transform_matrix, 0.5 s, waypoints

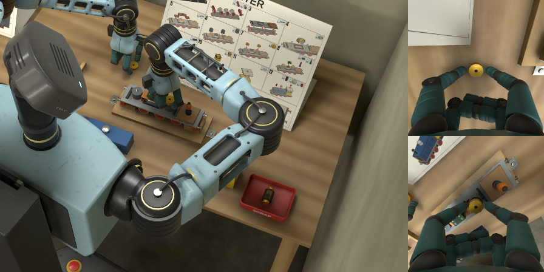R 431 -19 93, 0 0 -100, -49 -87 0, 29, tips 18 -22 131, 19 23 131, -19 -19 81, -19 12 104. L 533 163 16, 0 0 -100, -98 -18 0, 32, tips 19 24 131, 19 -24 131, -19 19 81, -19 -12 104. Base. Camera -388 -540 1459, 48 24 -84, 52 -85 6
right matrix: 0.875 -0.485 0.001 0.431 -0.485 -0.875 -0.003 -0.019 0.002 0.002 -1.000 0.093; gripper: 0.029; thumb: 0.018 -0.022 0.131; index: 0.019 0.023 0.131; middle: -0.019 -0.019 0.081; ring: -0.019 0.012 0.104
left matrix: 0.176 -0.984 0.001 0.533 -0.984 -0.176 0.002 0.163 -0.002 -0.002 -1.000 0.016; gripper: 0.032; thumb: 0.019 0.024 0.131; index: 0.019 -0.024 0.131; middle: -0.019 0.019 0.081; ring: -0.019 -0.012 0.104
base: 0.000 0.000 0.000

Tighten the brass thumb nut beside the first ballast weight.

right matrix: 0.876 -0.482 0.001 0.431 -0.482 -0.876 -0.004 -0.019 0.002 0.003 -1.000 0.093; gripper: 0.006; thumb: 0.019 -0.013 0.131; index: 0.019 0.006 0.129; middle: -0.019 -0.021 0.085; ring: -0.019 0.021 0.091
left matrix: 0.167 -0.986 0.001 0.534 -0.986 -0.167 -0.003 0.163 0.003 0.000 -1.000 0.017; index: 0.019 -0.024 0.132; middle: -0.019 0.021 0.085; ring: -0.019 -0.021 0.091
